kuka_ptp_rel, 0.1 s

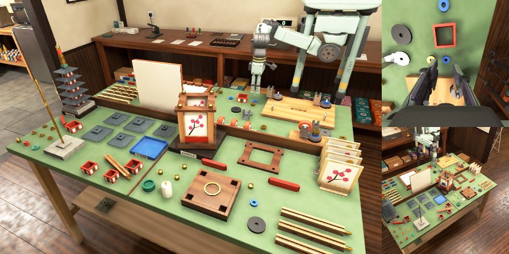R joints 92 106 -84 101 107 -93 100, 610 -313 82, 0 0 -100, -100 -1 0, 34. Torso joints 596. Base. Camera 1796 -100 642, -74 -38 -56, -43 90 -5

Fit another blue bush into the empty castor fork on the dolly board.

PTP_REL {A1 0.04, A2 -0.70, A3 -0.60, A4 0.54, A5 -0.78, A6 0.56, A7 0.28}
